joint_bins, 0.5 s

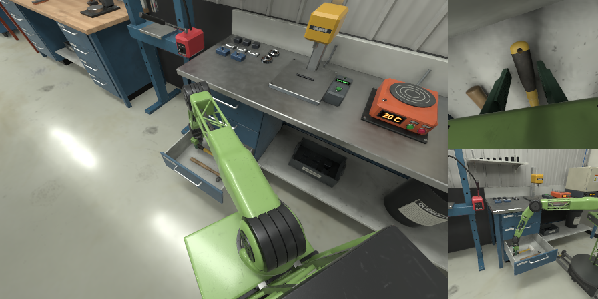R joints 3 89 71 -1 16 -32, 968 -54 26, 7 -1 -100, 49 -87 4, 50. Torso joints 653. Base. Camera 8 163 1256, 54 -26 -80, -43 -90 0

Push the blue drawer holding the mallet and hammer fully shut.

124 96 167 130 119 183 123 128 128 128 128
